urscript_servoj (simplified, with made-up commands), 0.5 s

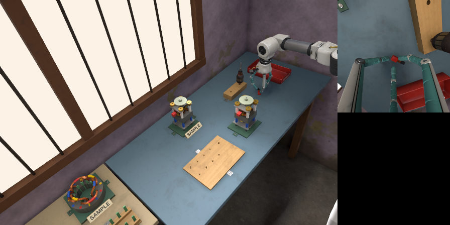R joints 94 59 -103 46 -84 76 -142, 637 -587 43, 6 -7 -100, 63 -77 9, 31, tips 0 -22 200, 19 11 199, -19 11 200. Torso joints 314. Base. Camera 95 497 1004, 59 -43 -68, -69 -71 -15
servoj([1.6369, 1.0219, -1.8061, 0.8031, -1.4648, 1.3247, -2.4801])
rq_move(209)
set_thumb([0.000, -0.022, 0.200])
set_index([0.019, 0.011, 0.199])
set_middle([-0.019, 0.011, 0.200])
set_torso([0.314])
set_base([0.000, 0.000, 0.0000])

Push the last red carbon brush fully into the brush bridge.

servoj([1.5941, 1.0024, -1.8008, 0.7652, -1.4481, 1.3011, -2.5070])
set_middle([-0.020, 0.011, 0.199])
